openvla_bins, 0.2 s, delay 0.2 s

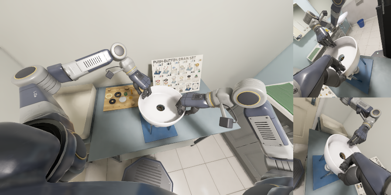R 170 72 463, -5 59 80, -87 -42 25, 2, tips 14 38 124, 21 55 125, 5 54 125, -10 43 56, -22 42 51. L -22 -11 530, 5 64 77, -87 -35 34, 2, tips 14 -39 124, 24 -55 126, 3 -56 125, -10 -43 56, -22 -42 51. Base. Head 13 52. Camera 664, 0 -62 -79

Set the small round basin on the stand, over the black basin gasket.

128 131 131 128 128 128 0 128 128 128 128 128 128 128 128 128 128 128 128 128 128 128 128 131 132 128 128 128 0 128 128 128 128 128 128 128 128 128 128 128 128 128 128 128 128 128 128 128 128
